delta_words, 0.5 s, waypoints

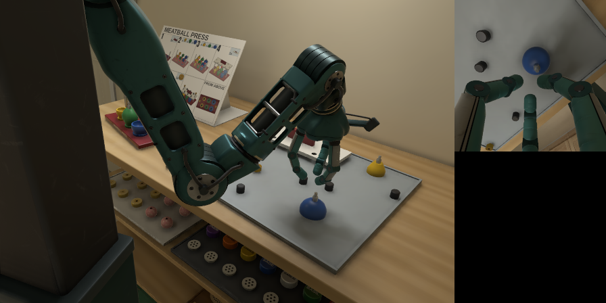R 194 369 611, -1 100 1, -59 0 -81, 24, tips 0 -20 153, 17 10 152, -18 10 153. Base. Camera 468, 2 47 88, 100 -3 0

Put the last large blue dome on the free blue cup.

R right 11 down 10 near 12 cw 1 open 1t500501500i500500500m501500500 B500500500
